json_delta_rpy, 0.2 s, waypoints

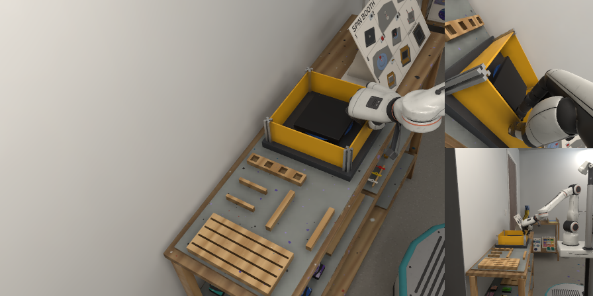R 495 71 116, 11 -48 -87, 99 -4 14, 0, tips 22 57 177, 24 79 179, 9 64 89, -15 60 80, -31 60 72. Base. Camera 158 1031 1159, 47 -48 -74, -81 -57 -15

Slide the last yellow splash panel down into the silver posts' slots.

{"arm": {"position": {"x": -0.5, "y": -0.7, "z": -1.1}, "rotation": {"roll": 0.0, "pitch": 0.1, "yaw": -0.1}, "thumb": {"thumb_x": 1.1, "thumb_y": -1.9, "thumb_z": 0.0}, "index": {"index_x": 0.4, "index_y": 2.0, "index_z": 0.0}, "middle": {"middle_x": 0.0, "middle_y": 0.0, "middle_z": -0.1}, "ring": {"ring_x": -0.3, "ring_y": 0.4, "ring_z": -0.6}, "little": {"little_x": 0.7, "little_y": -0.1, "little_z": 0.1}}, "base": {"forward": 0.1, "left": -0.1, "turn_left": 0.0}}
